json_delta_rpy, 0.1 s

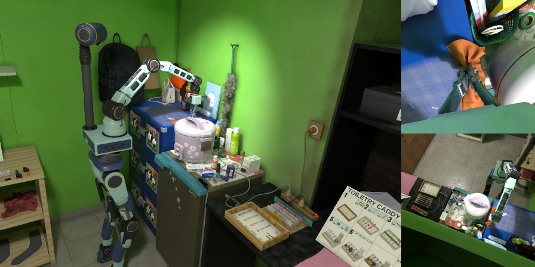R 620 37 191, -1 0 -100, -1 -100 0, 4. Base. Camera -536 -1661 920, 55 75 -38, 82 -56 8

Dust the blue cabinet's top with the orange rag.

{"arm": {"grip": 0.02}}
